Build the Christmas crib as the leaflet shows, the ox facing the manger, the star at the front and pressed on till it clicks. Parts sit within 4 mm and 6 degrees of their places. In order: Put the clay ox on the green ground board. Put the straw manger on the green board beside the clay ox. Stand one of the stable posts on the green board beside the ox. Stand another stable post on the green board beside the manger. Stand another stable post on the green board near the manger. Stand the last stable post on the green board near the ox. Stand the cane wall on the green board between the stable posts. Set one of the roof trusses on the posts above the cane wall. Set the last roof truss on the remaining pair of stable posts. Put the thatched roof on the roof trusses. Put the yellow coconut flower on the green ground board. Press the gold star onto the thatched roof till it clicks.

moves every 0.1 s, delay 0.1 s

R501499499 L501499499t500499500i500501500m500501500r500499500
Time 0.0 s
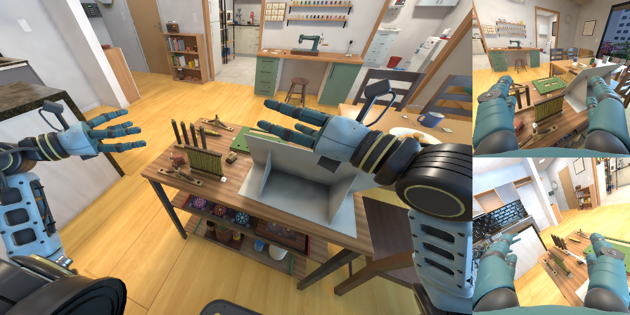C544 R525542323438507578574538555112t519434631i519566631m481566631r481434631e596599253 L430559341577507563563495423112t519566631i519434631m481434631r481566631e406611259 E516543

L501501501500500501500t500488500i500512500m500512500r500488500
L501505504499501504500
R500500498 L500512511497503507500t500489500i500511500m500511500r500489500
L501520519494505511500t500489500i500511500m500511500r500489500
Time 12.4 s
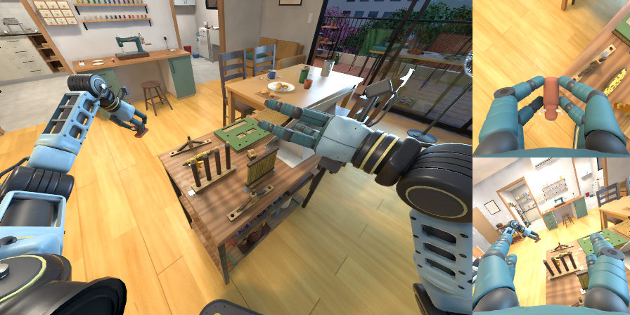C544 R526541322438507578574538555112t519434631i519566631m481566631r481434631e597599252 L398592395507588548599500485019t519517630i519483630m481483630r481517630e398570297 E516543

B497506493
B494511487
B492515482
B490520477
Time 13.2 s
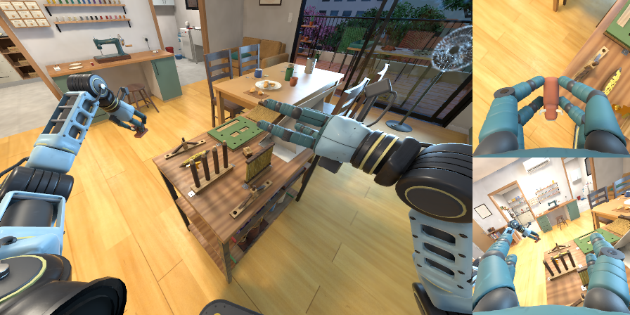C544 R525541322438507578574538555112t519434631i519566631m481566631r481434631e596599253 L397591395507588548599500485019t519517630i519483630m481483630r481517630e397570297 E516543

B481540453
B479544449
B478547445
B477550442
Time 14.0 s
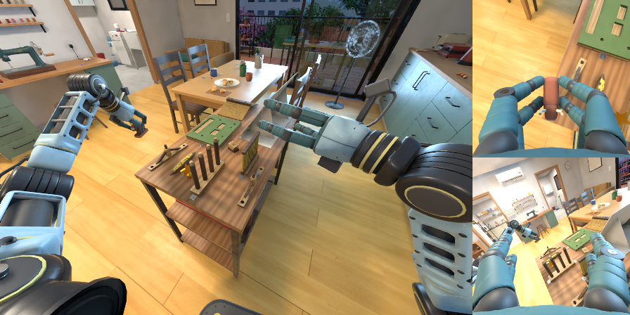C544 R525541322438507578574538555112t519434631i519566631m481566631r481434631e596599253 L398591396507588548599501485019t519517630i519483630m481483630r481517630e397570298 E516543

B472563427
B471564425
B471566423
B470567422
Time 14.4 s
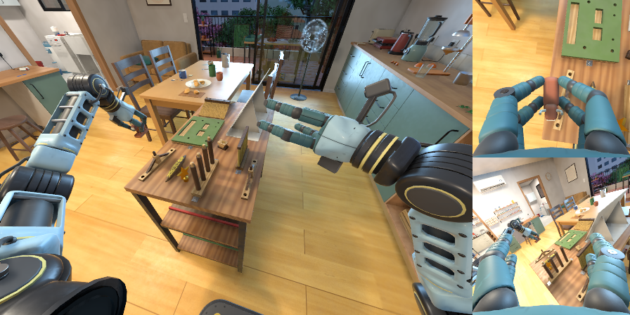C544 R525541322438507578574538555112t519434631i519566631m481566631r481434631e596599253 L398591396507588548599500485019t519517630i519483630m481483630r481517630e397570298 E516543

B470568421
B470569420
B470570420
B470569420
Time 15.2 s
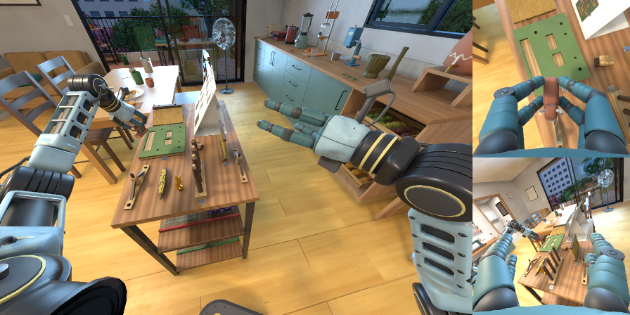C544 R525541323438507578574538555112t519434631i519566631m481566631r481434631e596599253 L398591396507588548599500485019t519517630i519483630m481483630r481517630e398570298 E516543

B471565425
B472563427
B473561430
B474558432
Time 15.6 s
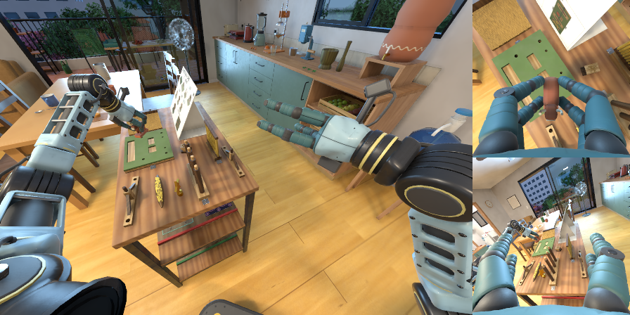C544 R525541323438507578574538555112t519434631i519566631m481566631r481434631e596599253 L398591396507588548599500485019t519517630i519483630m481483630r481517630e398570298 E516543

B475555435
B476553438
B477550442
B478547446
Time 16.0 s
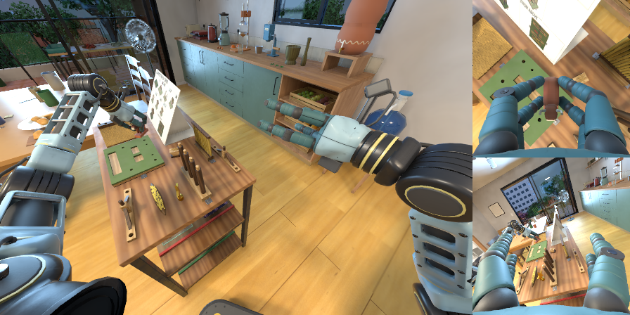C544 R525541322438507578574538555112t519434631i519566631m481566631r481434631e596599253 L398591396507588548599500485019t519517630i519483630m481483630r481517630e398570298 E516543

B480543450
B481539453
B483535458
B484532462
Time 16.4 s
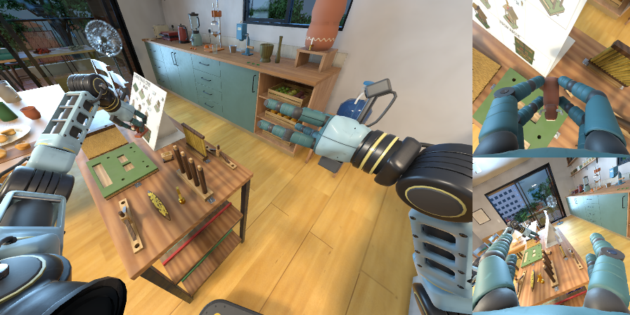C544 R526541322438507578574538555112t519434631i519566631m481566631r481434631e595599251 L398592396507588548599500485019t519517630i519483630m481483630r481517630e397570299 E516543

B486528467
B488524472
B491519478
B493515482
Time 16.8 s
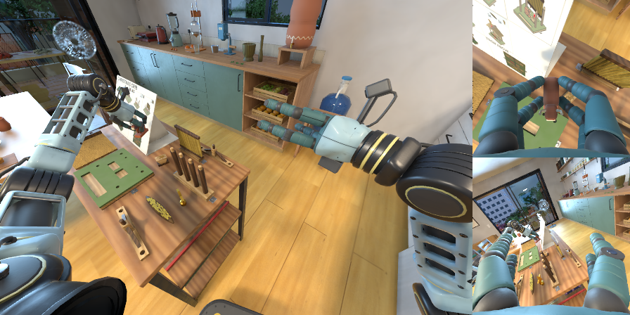C544 R526541322438507578574538555112t519434631i519566631m481566631r481434631e597599253 L398591396507588548599500485019t519517630i519483630m481483630r481517630e398570298 E516543

B495510487
B497506492
hold
hold
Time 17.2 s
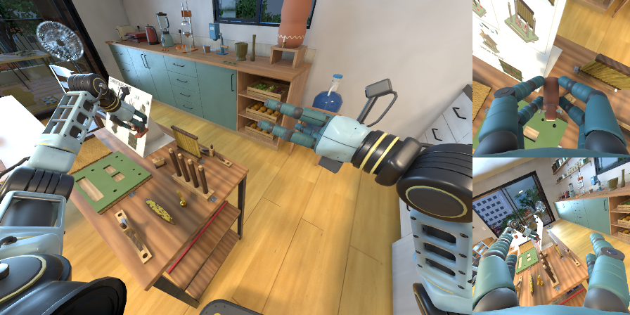C544 R526541322438507578574538555112t519434631i519566631m481566631r481434631e597599253 L398591396507588548599500485019t519517630i519483630m481483630r481517630e398570297 E516543

hold
E504501
E524505
E554511
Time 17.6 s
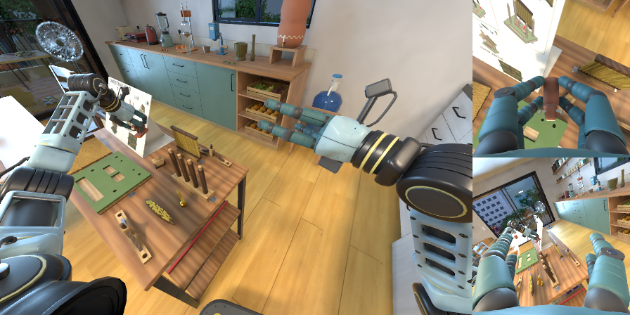C544 R526541322439507579575538555112t519434631i519566631m481566631r481434631e596599252 L398591396507588548599500485019t519517630i519483630m481483630r481517630e397570298 E516543

E585518
E603522
E602521
E580516
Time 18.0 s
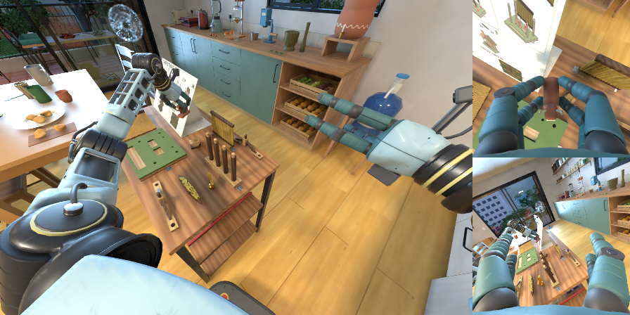C548 R551540311464507593587538531112t519434631i519566631m481566631r481434631e599598224 L451590419521588544590500457019t519517630i519483630m481483630r481517630e422569325 E533547

E548510
hold
hold
hold
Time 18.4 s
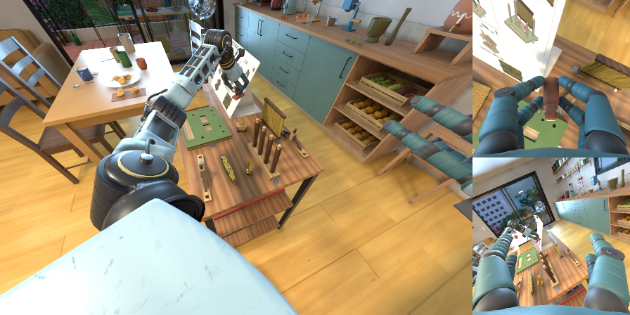C551 R571539295490507599592538506112t519434631i519566631m481566631r481434631e593597198 L504589426532588537575500434019t519517630i519483630m481483630r481517630e450568343 E549550

hold
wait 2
L496500498500498500500
L492503498500495500500
L485507498500490500500
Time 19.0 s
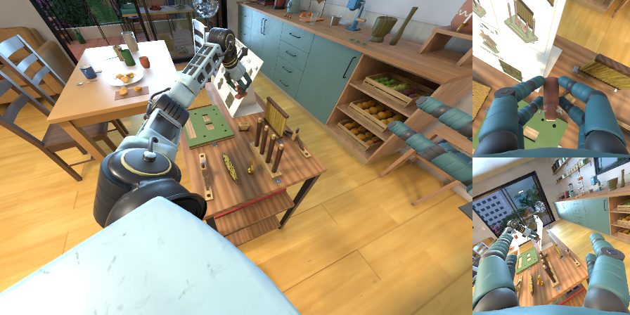C551 R572539294491507599592538505112t519434631i519566631m481566631r481434631e593597197 L505589425531588537575500434019t519517630i519483630m481483630r481517630e450568343 E549550

L480510498500485500500
L474513498500481500500
L472515498500479500500
L470516498500479500500
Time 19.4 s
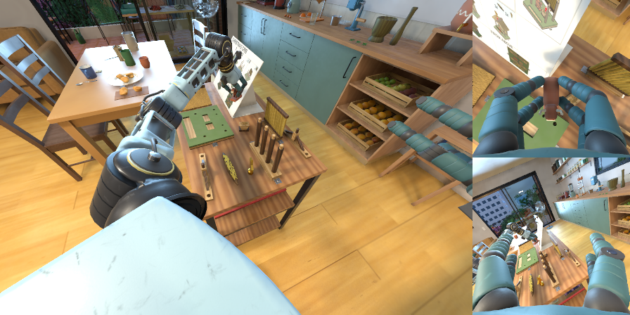C551 R572539294491507599592538506112t519434631i519566631m481566631r481434631e593597197 L499593426526588541585500447019t519517630i519483630m481483630r481517630e445569342 E549550

L469516498500478500500
L469517498500478500500
L469516498500478500500
L469517498500478500500
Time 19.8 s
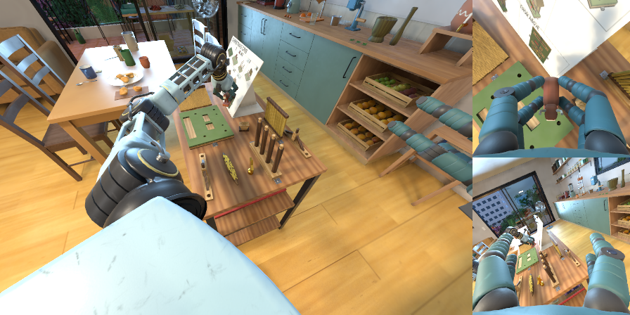C551 R572539294491507599592538506112t519434631i519566631m481566631r481434631e593597197 L486600426512587547597500475019t519517630i519483630m481483630r481517630e435568338 E549550

L469516499500478500500
L469516499500478501500e492500495
L469516499500478501500e494501496
L470516498500478500500e495501497
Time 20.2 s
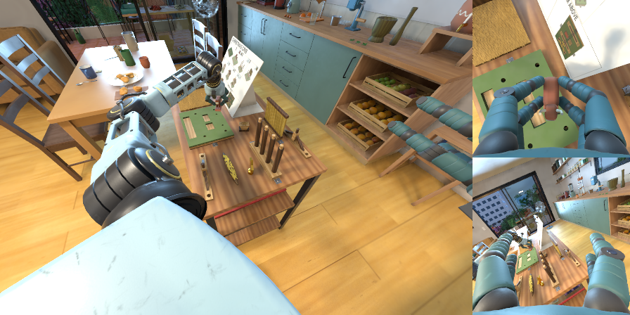C551 R572539294491507599592538505112t519434631i519566631m481566631r481434631e593597197 L475606426499587548600500502019t519517630i519483630m481483630r481517630e432567336 E549550

L470516498501478500500e496501498
L472516498501480500500
L474516499500482501500
L480515498500486501500
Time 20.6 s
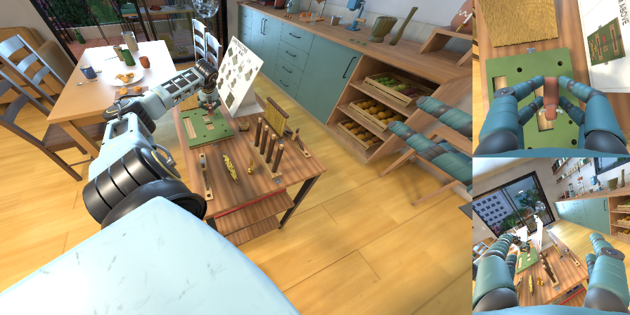C551 R572539294491507599592538505112t519434631i519566631m481566631r481434631e593597197 L466612426488587548597500525019t519517630i519483630m481483630r481517630e430567336 E549550

L487513498500490500500
L493510498
L497506498500498500500
L499503498
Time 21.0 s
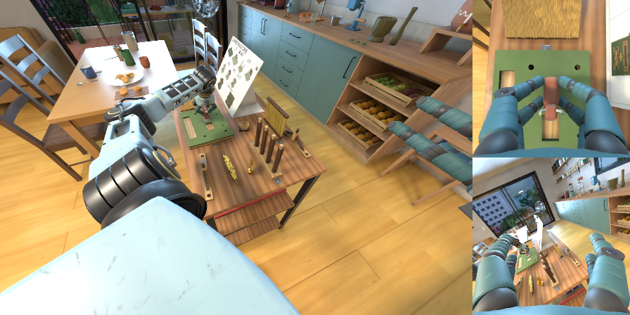C551 R572539294491507599592538505112t519434631i519566631m481566631r481434631e593597197 L460617426482587545592500538019t519517630i519483630m481483630r481517630e430568335 E549550

hold
hold
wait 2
L500500499
L500502499
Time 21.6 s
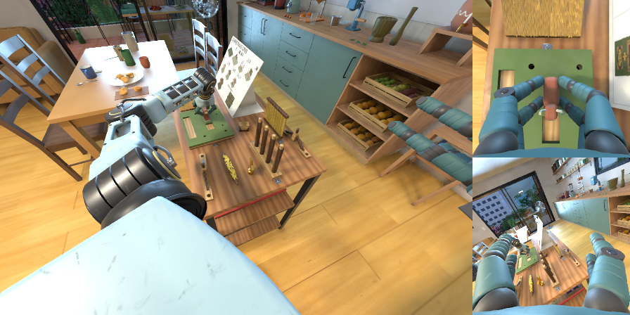C551 R572539294491507599592538505112t519434631i519566631m481566631r481434631e593597197 L460618426481587545592500538019t519517630i519483630m481483630r481517630e430569335 E549550

L500504499
L500504498
L500504498
L500504498
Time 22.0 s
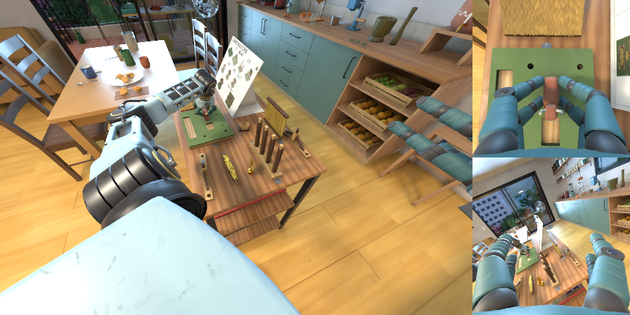C551 R572539294491507599592538505112t519434631i519566631m481566631r481434631e593597197 L460620426481587545592500538019t519517630i519483630m481483630r481517630e431569335 E549550

L500504498
L500504498
hold
L500499498
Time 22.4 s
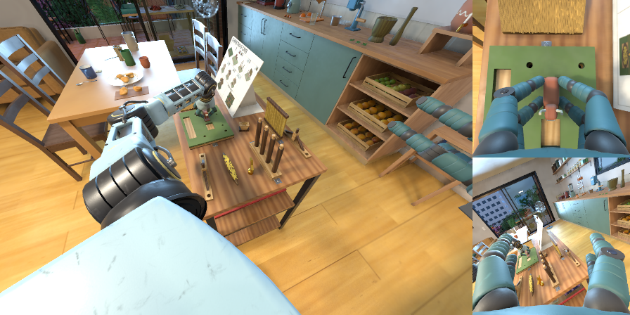C551 R572539294491507599592538505112t519434631i519566631m481566631r481434631e593597198 L460622426481587545592500538018t519517630i519483630m481483630r481517630e431570335 E549550

hold
hold
hold
hold
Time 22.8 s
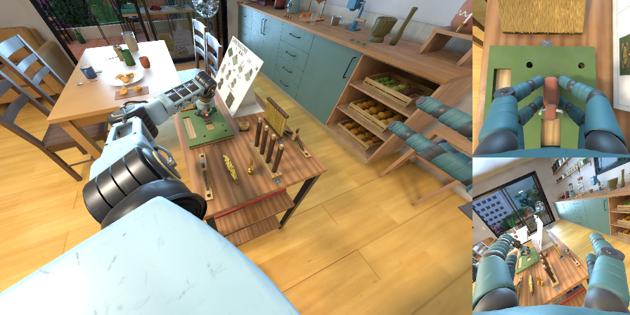C551 R572539294491507599592538505112t519434631i519566631m481566631r481434631e593597198 L460622426481587545592500538019t519517630i519483630m481483630r481517630e431570335 E549550

hold
L500499499t500491497i500515494m500516494r500484494
Lt500496499i500507498m500507498r500493498
Lt500501500i500499500m500499500r500501500
Lt500503500i500497500m500497500r500503500
Lt500504500i500496500m500496500r500504500
Lt500507500i500493500m500493500r500507500
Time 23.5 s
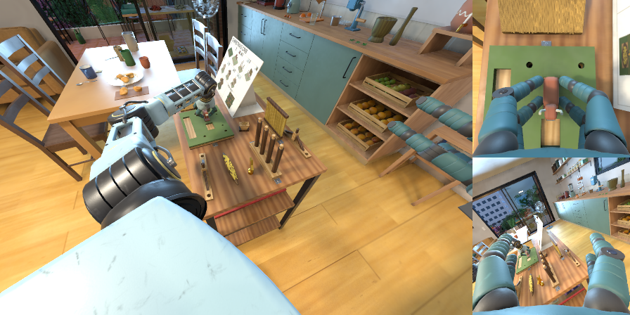C551 R572539294491507599592538505112t519434631i519566631m481566631r481434631e593597198 L460622426481587545592500538024t519520630i519480631m481480631r481520631e431570335 E549550

hold
hold
hold
hold
hold
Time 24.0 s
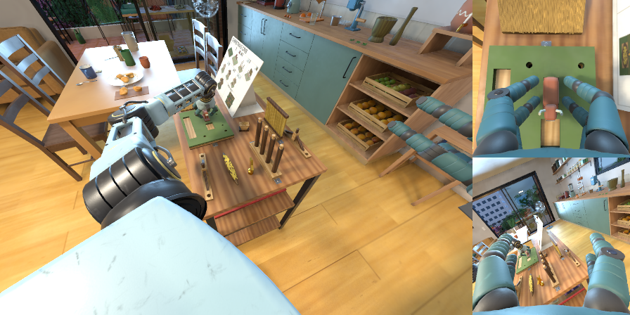C551 R572539294491507599592538505112t519434631i519566631m481566631r481434631e593597197 L460622426481587545592500538037t519527630i519474631m481474631r481526631e431570335 E549550

hold
Lt500501500
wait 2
L500495497
L501490495
L502483493
L501477492500502500500t500505500i500494500m500494500r500506500
L501472492501506499500
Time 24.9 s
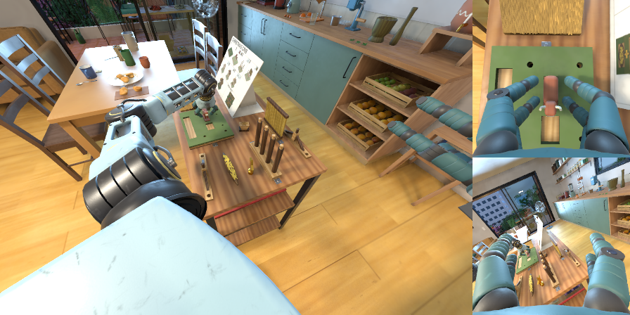C551 R572539294491507599592538505112t519434631i519566631m481566631r481434631e593597197 L460619425481587545592500538037t519527630i519474631m481474631r481526631e430568335 E549550

L501470493501510499500e485450498
L503472494501515499500e492424498
L504474494500519499500e497426495
L506479494500521499500e499446492
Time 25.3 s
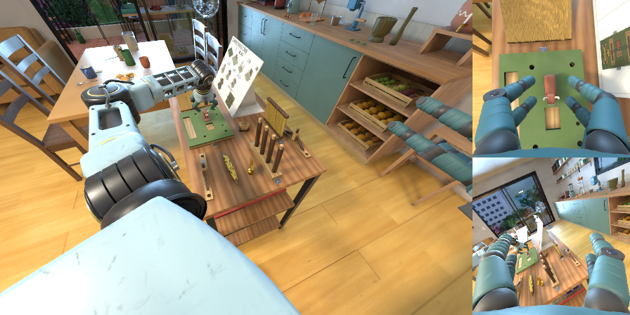C551 R572539294491507599592538505112t519434631i519566631m481566631r481434631e593597197 L461610424487587548596499528047t519532630i519468631m481468631r481531631e425552334 E549550

L509483494501522499500
L514490493501522499500
L518493492501522499500
L521496492501522499500
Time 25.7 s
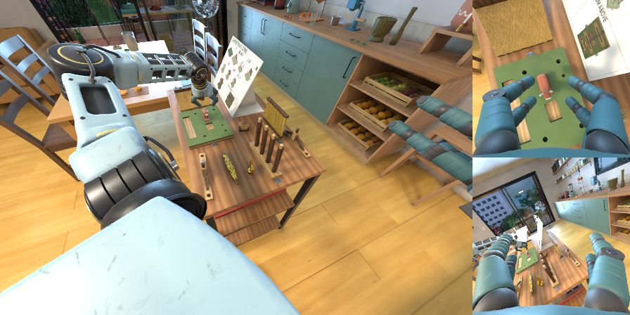C551 R572539294491507599592538505112t519434631i519566631m481566631r481434631e593597198 L466603422502586551600498498047t519532630i519468631m481468631r481532631e424536331 E549550

L522496492501522499500
L523497491501522499500
L523496492501523498500
L523497492501523498500
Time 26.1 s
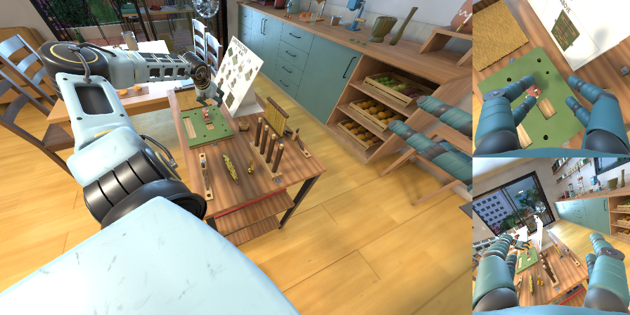C551 R572539294491507599592538505112t519434631i519566631m481566631r481434631e593597198 L473602420515586550597498475047t519532630i519468631m481468631r481532631e423536330 E549550

L523496492501523499500
L523497492501522499500
L523497491501522499500
L523497492501522499500
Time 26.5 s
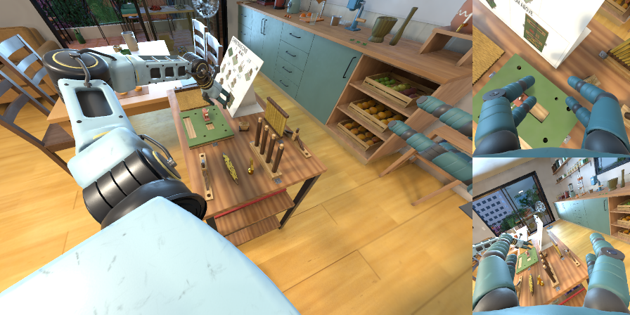C551 R572539294491507599592538505112t519434631i519566631m481566631r481434631e593597198 L482602417529585544586497449047t519532630i519468631m481468631r481532631e423539331 E549550

L523497492501522499500
L523498492501522499500
L523498492502523499500
L523501492502523499500
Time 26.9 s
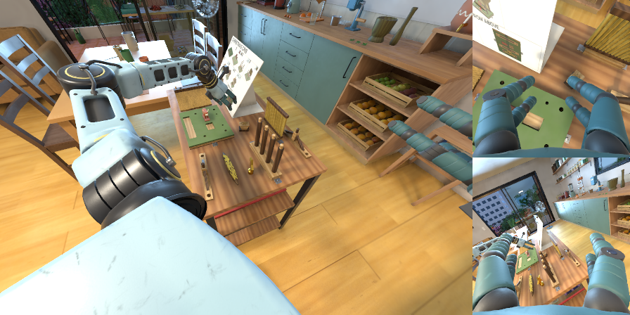C551 R572539294491507599592538505112t519434631i519566631m481566631r481434631e593597198 L490601414541584536569497428047t519532630i519468631m481468631r481532631e424546333 E549550

L522504492501522499500
L521507493501522499500
L520510493501522499500
L521511493501522499500
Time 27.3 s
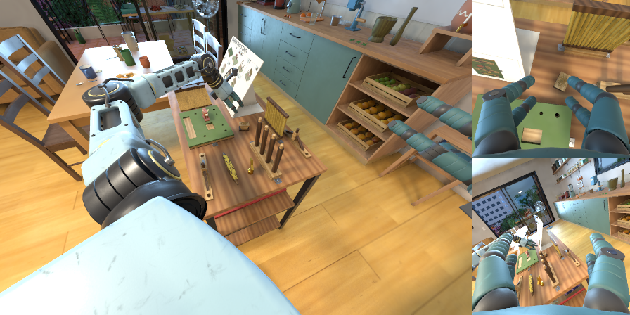C551 R572539294491507599592538505112t519434631i519566631m481566631r481434631e593597198 L499602412550583524546498411047t519532630i519468631m481468631r481532631e427557336 E549550

L521512493501522499500
L520512493501521499500
L518512494502519499500
L515512495502515499500
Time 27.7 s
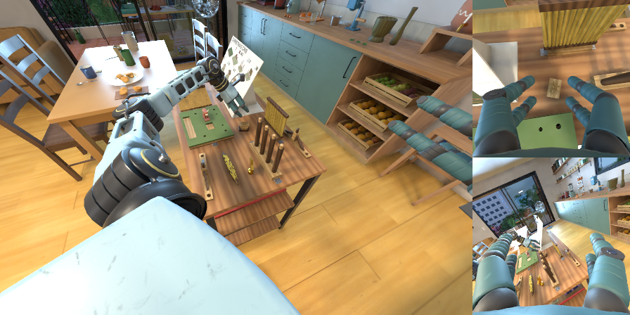C551 R572539294491507599592538505112t519434631i519566631m481566631r481434631e593597198 L506607410556582510521498402047t519532630i519468631m481468631r481532631e436568338 E549550

L511511496501511500500
L506509497500506500500
L502506498500503500500
L500503498
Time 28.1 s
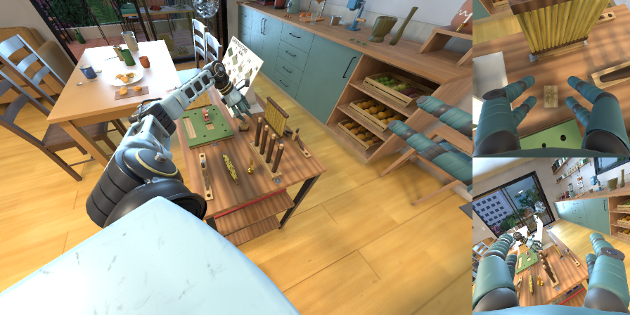C551 R572539294491507599592538505112t519434631i519566631m481566631r481434631e593597198 L510611409557582502505499400047t519532630i519468631m481468631r481532631e442572340 E549550

hold
hold
hold
L500503499
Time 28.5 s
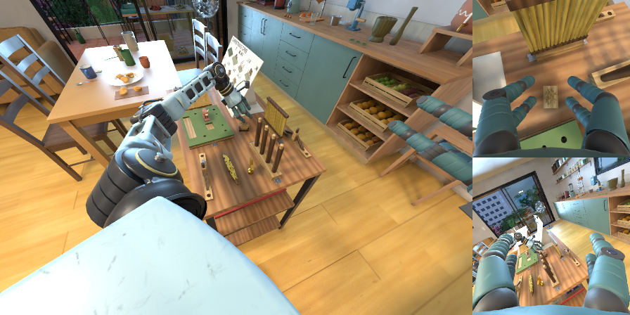C551 R572539294491507599592538505112t519434631i519566631m481566631r481434631e593597198 L511612408558582502504499400047t519532630i519468631m481468631r481532631e442572340 E549550

L500509499501499500500
L500518498501498500500
L500524498
L500526498
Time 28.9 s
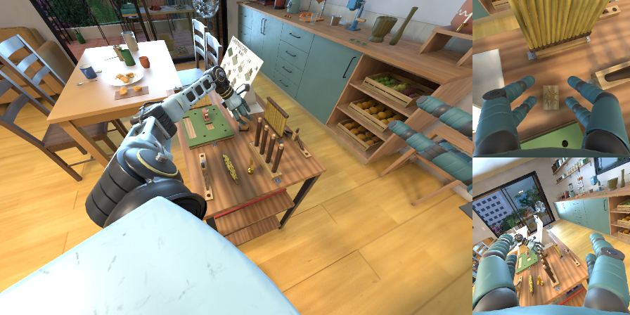C551 R572539294491507599592538505112t519434631i519566631m481566631r481434631e593597198 L511616409558582503506500400047t519532630i519468631m481468631r481532631e442573340 E549550

L500525499501499500500t500495500i500506500m500506500r500495500
L500520499t500489500i500512500m500512500r500489500
L500512499t500489500r500489500
L500505498t500499500i500503500m500503500r500497500
